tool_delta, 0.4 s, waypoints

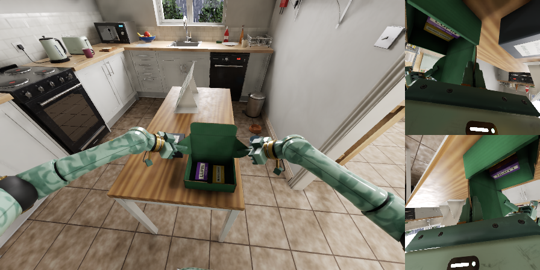R 167 452 381, -60 63 49, -62 3 -79, 2. L -85 454 403, 67 63 40, -50 -3 87, 2. Base. Camera 596, 0 68 73, 100 0 0

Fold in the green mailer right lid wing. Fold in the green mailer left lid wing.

R501514502527499520498 L501486503472499479498 B500500500
